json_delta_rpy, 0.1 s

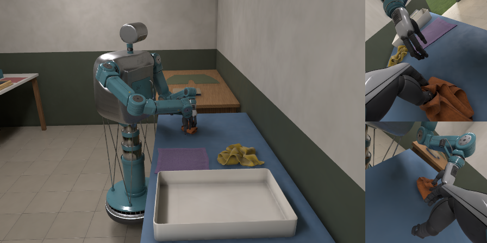R 456 -5 76, 0 0 -100, -27 96 0, 67, tips 15 6 125, 21 88 125, 4 88 126. L 417 138 51, -7 7 -99, -70 71 10, 4, tips 14 -37 124, 19 -55 126, 3 -56 124. Base. Camera 1241 -1480 791, -45 81 -37, 88 48 -2

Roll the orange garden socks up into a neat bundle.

{"right": {"grip": 1.00, "thumb": {"thumb_x": 0.0, "thumb_y": -4.2, "thumb_z": -0.4}, "index": {"index_x": 0.0, "index_y": 3.0, "index_z": 0.1}, "middle": {"middle_x": 0.0, "middle_y": 5.0, "middle_z": 0.1}}, "left": {"position": {"x": 0.9, "y": -0.9, "z": 0.0}, "grip": 0.39, "thumb": {"thumb_x": 0.1, "thumb_y": 2.0, "thumb_z": -0.1}, "index": {"index_x": 0.5, "index_y": -2.2, "index_z": -0.5}, "middle": {"middle_x": 0.5, "middle_y": -1.5, "middle_z": 0.1}}}
